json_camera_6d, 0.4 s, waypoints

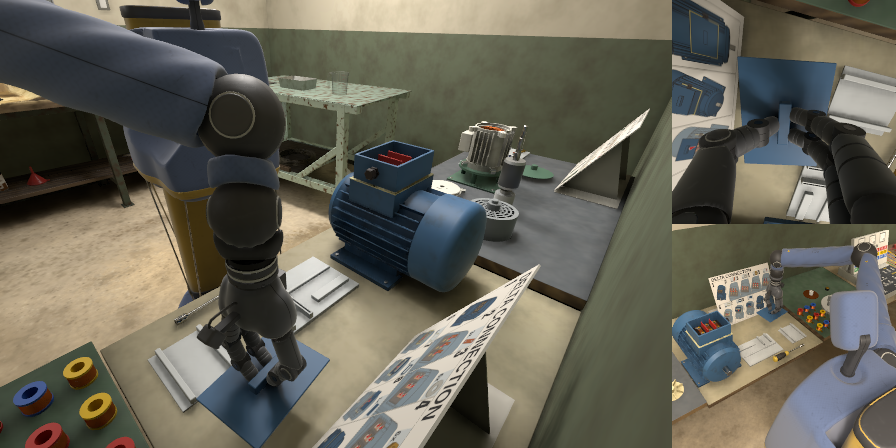R -104 214 492, -2 86 51, -83 -30 46, 10, tips 0 -17 176, 15 15 178, -15 15 178. Camera 534, 2 -86 -51
{"arm": {"position": [-0.104, 0.214, 0.492], "rotation": [-0.552, 0.413, -0.724, -0.834, -0.299, 0.464], "gripper": 0.010, "thumb": [0.000, -0.017, 0.176], "index": [0.015, 0.015, 0.178], "middle": [-0.015, 0.015, 0.178]}}

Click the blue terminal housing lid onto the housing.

{"arm": {"position": [-0.058, 0.075, 0.465], "rotation": [-0.585, 0.401, -0.705, -0.811, -0.318, 0.492], "gripper": 0.000, "thumb": [0.000, 0.009, 0.162], "index": [0.015, -0.007, 0.168], "middle": [-0.015, -0.007, 0.168]}}
